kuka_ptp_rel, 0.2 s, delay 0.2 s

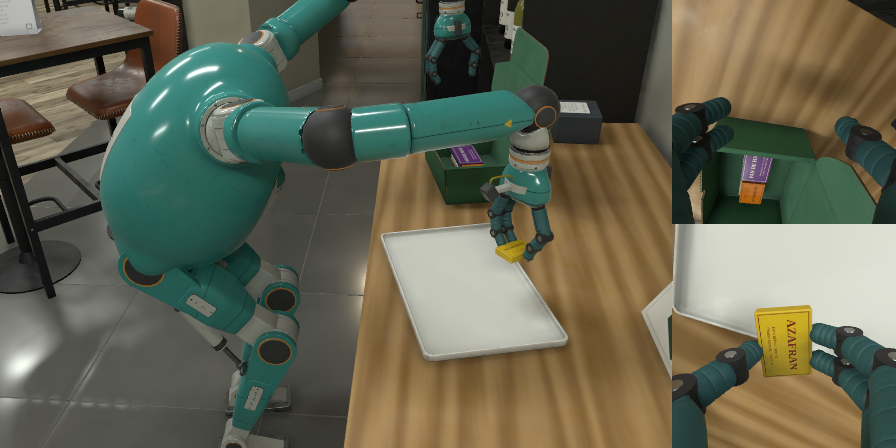R joints 133 91 -97 76 106 -92 -106, 558 -472 887, 0 -1 -100, -46 89 -1, 34, tips 0 -24 144, 12 26 146, -12 27 146. L joints 143 73 -92 88 112 -91 -123, 574 225 956, 7 -6 -100, 98 21 6, 78, tips 0 48 146, 12 -47 147, -12 -47 147. Torso joints 308. Base. Camera 250 -1407 1487, 1 86 -50, 100 -3 -3

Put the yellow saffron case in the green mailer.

R: PTP_REL {A1 -0.25, A2 -4.90, A3 2.44, A4 3.20, A5 0.15, A6 0.32, A7 -7.60}
R: GRIP(18.9)
L: PTP_REL {A1 -0.20, A2 -0.10, A3 -0.08, A4 0.00, A5 -0.04, A6 0.18, A7 0.01}
L: GRIP(78.7)
SET_torso({t1 1.4})
